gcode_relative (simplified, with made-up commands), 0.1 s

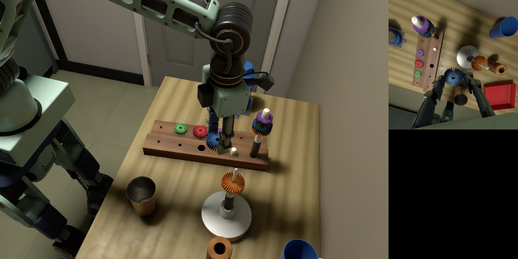R 595 48 259, -1 1 -100, 60 -80 -1, 52. Base. Camera 663 -387 808, -18 61 -77, 96 30 1

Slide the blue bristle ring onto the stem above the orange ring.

G91 G1 X14.1 Y-11.0 Z12.1 A0.0 B0.0 C0.0 S46.6
